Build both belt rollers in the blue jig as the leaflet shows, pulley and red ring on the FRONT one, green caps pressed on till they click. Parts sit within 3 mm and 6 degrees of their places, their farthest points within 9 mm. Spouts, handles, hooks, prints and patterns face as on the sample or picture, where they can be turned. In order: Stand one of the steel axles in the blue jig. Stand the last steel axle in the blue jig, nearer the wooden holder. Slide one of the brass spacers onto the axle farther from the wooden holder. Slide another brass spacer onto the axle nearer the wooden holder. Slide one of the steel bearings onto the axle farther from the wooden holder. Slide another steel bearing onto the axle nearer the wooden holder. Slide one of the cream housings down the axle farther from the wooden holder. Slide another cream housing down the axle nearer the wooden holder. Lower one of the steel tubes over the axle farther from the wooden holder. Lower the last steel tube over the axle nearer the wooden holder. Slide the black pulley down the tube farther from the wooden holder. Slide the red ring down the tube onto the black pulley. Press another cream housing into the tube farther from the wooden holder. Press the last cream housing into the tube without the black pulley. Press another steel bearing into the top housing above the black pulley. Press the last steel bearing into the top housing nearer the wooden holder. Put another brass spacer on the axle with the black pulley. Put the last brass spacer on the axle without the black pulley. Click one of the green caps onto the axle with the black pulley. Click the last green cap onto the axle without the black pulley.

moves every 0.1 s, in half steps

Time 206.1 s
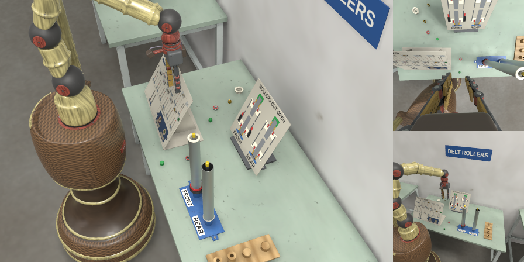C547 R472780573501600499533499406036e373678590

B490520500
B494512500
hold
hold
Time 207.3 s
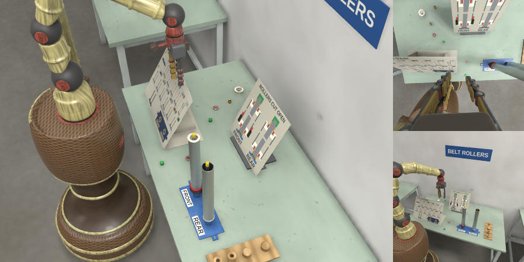C547 R476784588500600499533499406043e378679597

R553550579
R554554582
R553556579
R552556577
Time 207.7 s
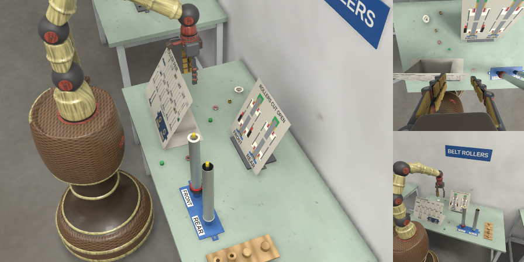C547 R488796605500600499533499405066e393683600

R552558577
R553558579
R553558579
R553558577
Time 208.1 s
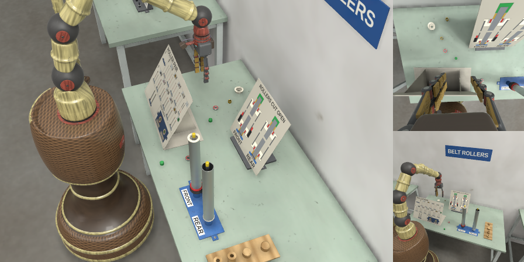C547 R500809622499600499533499405066e409690607

R554558575
R554560575
R552560575
R552560577
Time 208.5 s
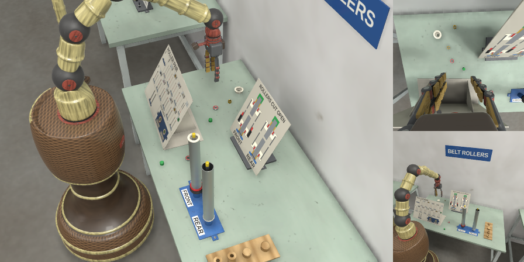C547 R512823639499600499533499406066e424700615

R554558575
R554560575
R552562575
R553564573
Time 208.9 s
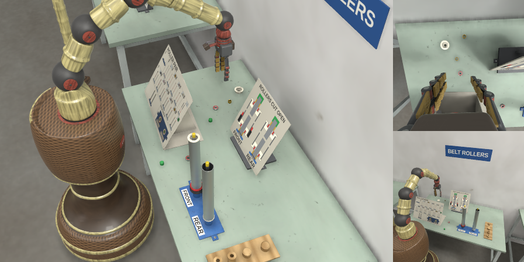C547 R523836655499600499533499406066e437714625

R553564573
R551566570
R549570565
R548576561
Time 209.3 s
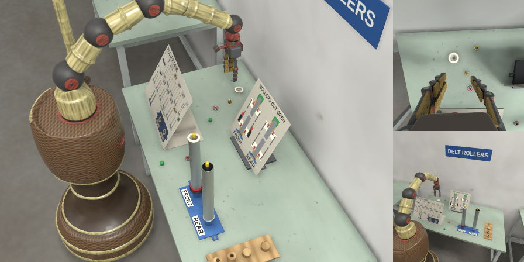C547 R535852671499600499533499405066e449732635

R546578554
R534572538
R523556522
R512530508
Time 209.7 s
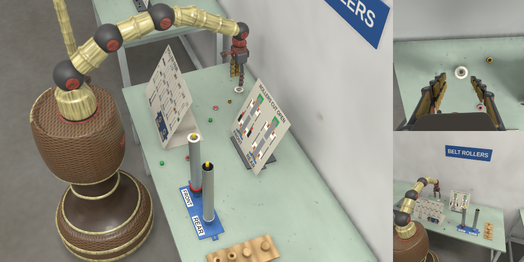C547 R542866679499600499533499406066e456751641

R504510501
hold
hold
hold
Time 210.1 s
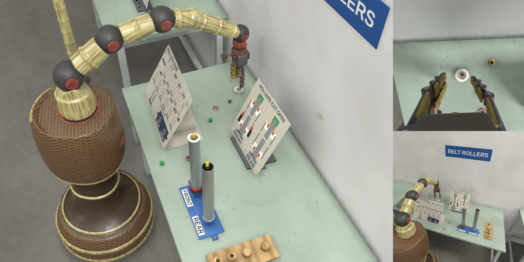C547 R543869680500600499533499406066e456752642

hold
R500504492
R503512484
R502530482
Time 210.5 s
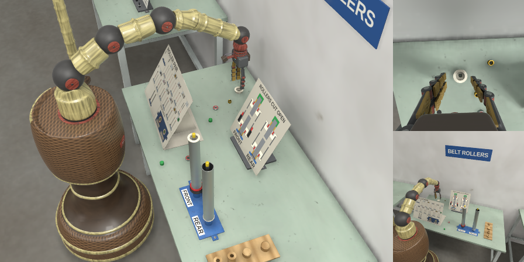C547 R544872678500600499533499406066e457753641

R500542485500500500487
R499540491
R499526496
R499508497
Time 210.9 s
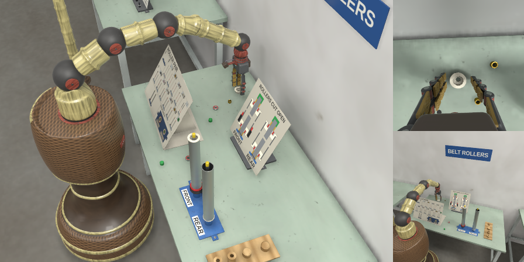C547 R544880677500600499533499406066e459759641

hold
hold
R496496499501500498474
hold
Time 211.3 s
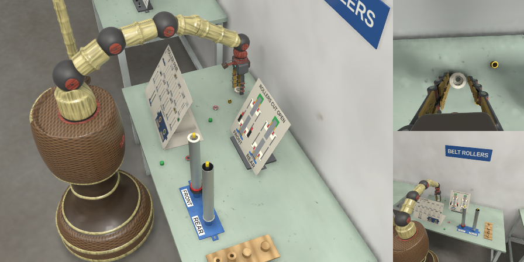C547 R544880677501600499533499406047e459759641

hold
hold
hold
hold
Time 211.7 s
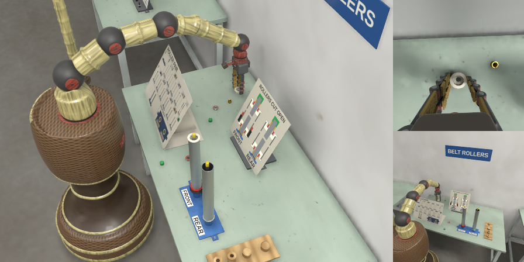C547 R544880677501600499533499406044e459759641

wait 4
R499494497
hold
hold
hold
R496482499
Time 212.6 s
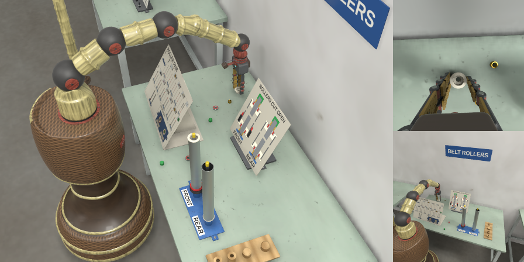C547 R544880677501600499533499406043e459759641

R497464497
R496438486
R492418470
R487410448
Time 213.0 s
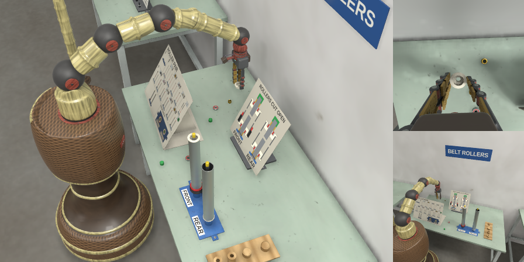C547 R544866673502600500533499406043e456749638

R483412432
R483418419
R482424415
R482430411
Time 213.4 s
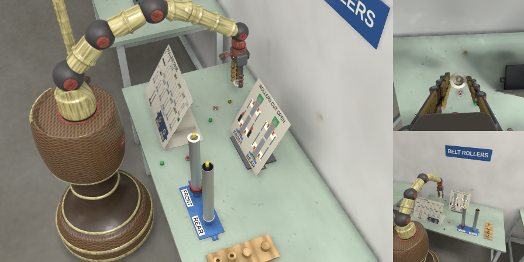C547 R541852658502600500533500406043e451732628

R480430408
R479432406
R479436406
R480438404
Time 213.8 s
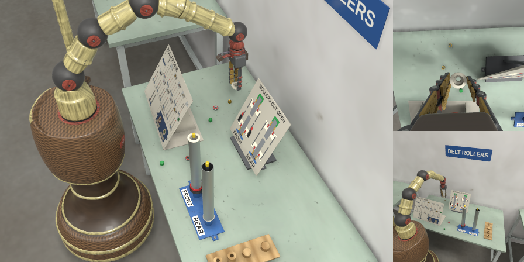C547 R537838639502600500533500406043e444719618

R480438404
R480440402
R480440402
R480440402
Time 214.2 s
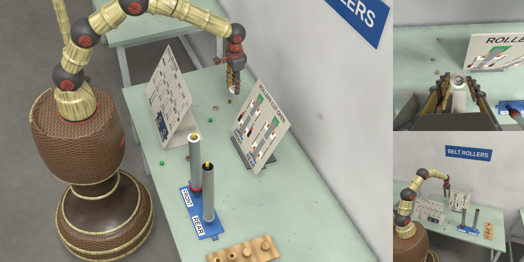C547 R532825616501600500533500406043e437710607

R480440402
R480440402
R480438404
R482438404
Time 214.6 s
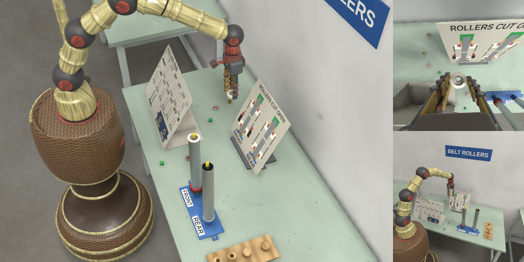C547 R529814598501600500533500406043e430703598

R482438404
R480438404
R482436404
R482436404
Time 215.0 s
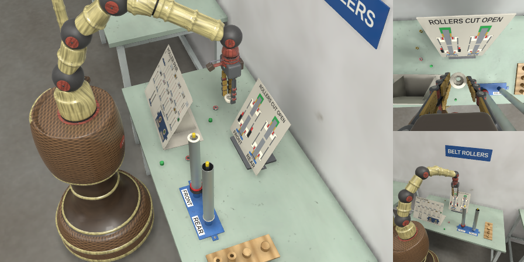C547 R524799575501600500533500406043e425698590

R480438404
R480440402
R480442402
R480444402
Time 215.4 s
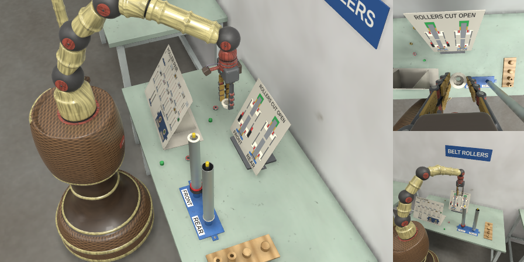C547 R521789557501600500533500406043e421696583

R478446401
R479448399
R477452399
R478456397
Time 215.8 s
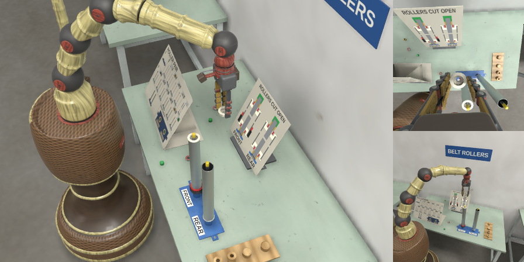C547 R516777533501600500533500406043e419696575

R478458397
R478462397
R476468394
R474480394
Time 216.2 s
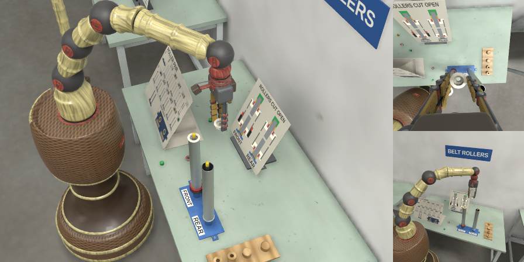C547 R512770510501600501533500406043e420699565

R474490394
R477508405
R481524421
R486530450
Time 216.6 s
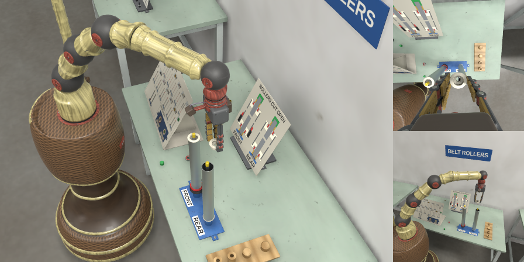C547 R508773490501600501533501406043e422705554

R493524475
R497510495
hold
hold
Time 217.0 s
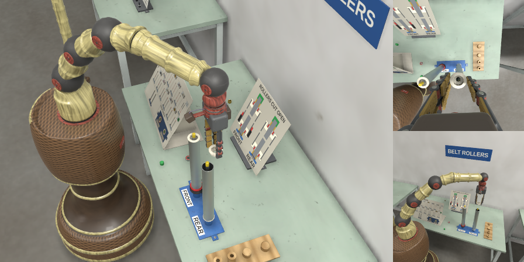C547 R507776488501600500533500406043e423707552

hold
hold
hold
R496496505
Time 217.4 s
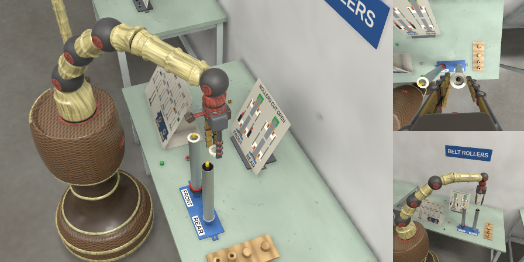C547 R507776488501600500533500406043e423707552

R498496508
hold
hold
hold
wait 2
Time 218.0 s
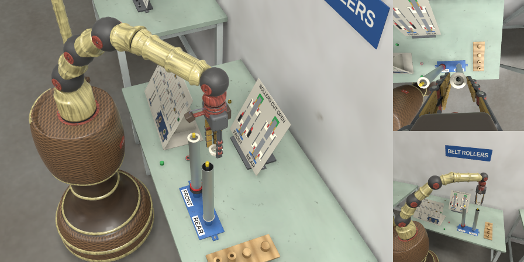C547 R507776489501600500533500406043e423706552

hold
R488504498
R479514493
R469524486
R464528482
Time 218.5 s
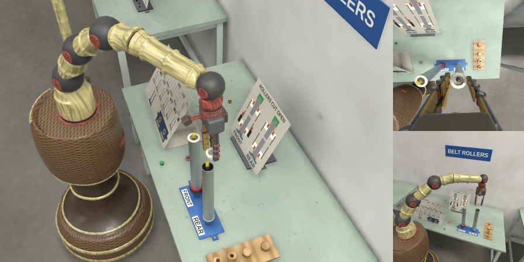C547 R504779487501600500533500406043e420705552

R472528489
R486520498
R495518503
R499520502
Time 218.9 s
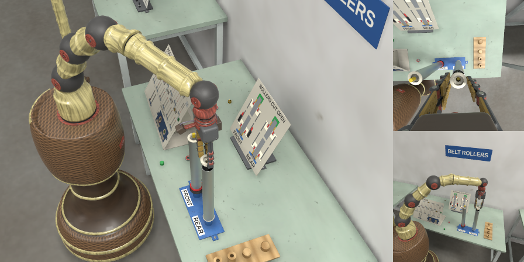C547 R500785485501600500533500406043e419705551

R499522502
R497524503
R494524505
R495522503
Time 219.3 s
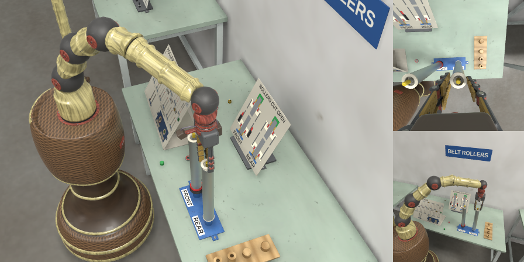C547 R500791485501600500533500406043e419705551

R495518503
R497518503
R499516504
hold
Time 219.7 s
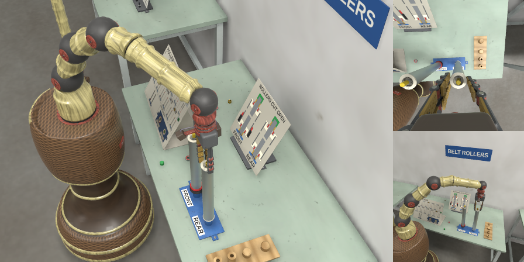C547 R500792485501600499533499406043e419706551

hold
hold
R497506503
R497502503
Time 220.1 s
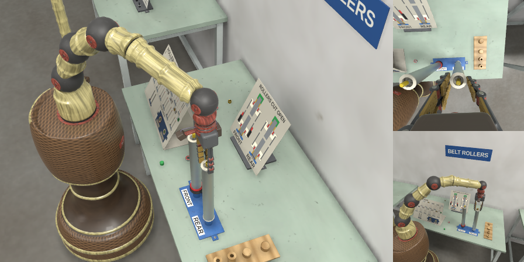C547 R500792485501600499533499406043e419706551

R497498503
R497496503499500502510
hold
R496496505500500500500
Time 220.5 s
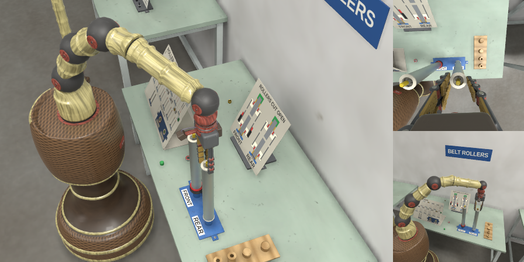C547 R500792485500600499533499406043e419706551

hold
hold
R497494501
hold
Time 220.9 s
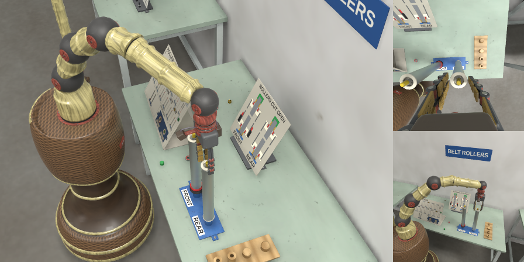C547 R500792485501600500533499406054e419706551

R497490501
R497486503
R497482503
R497484503
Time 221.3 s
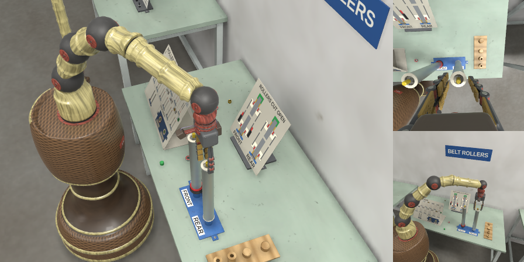C547 R500790485501600500533499406054e419705551

R497488503
hold
R497496501500500500478
hold
